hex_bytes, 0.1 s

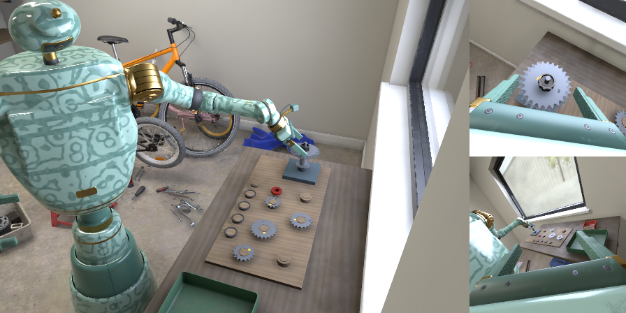R -482 568 604, 93 7 36, 34 19 -92, 110. L 254 769 1227, 71 70 3, 1 3 -100, 108. Base. Camera 919, 0 56 83, 100 0 0

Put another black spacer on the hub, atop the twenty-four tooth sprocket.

80080080080080080000073D89874A8457E17B8615800800800
